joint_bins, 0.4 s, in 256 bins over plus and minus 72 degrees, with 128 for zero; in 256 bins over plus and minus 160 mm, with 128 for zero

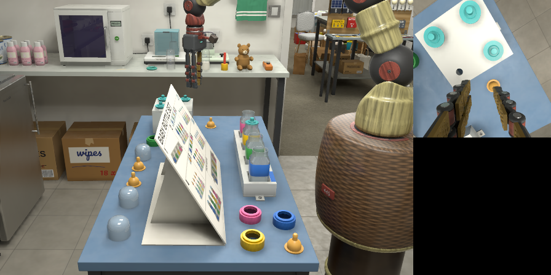R joints 53 29 21 71 0 60 -3, 446 -545 189, 0 1 -100, -76 -65 0, 37. Torso joints 249. Base. Camera 924 867 578, -32 -86 -39, -94 35 1

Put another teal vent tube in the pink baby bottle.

131 144 122 111 128 135 132 71 128 128 128 128
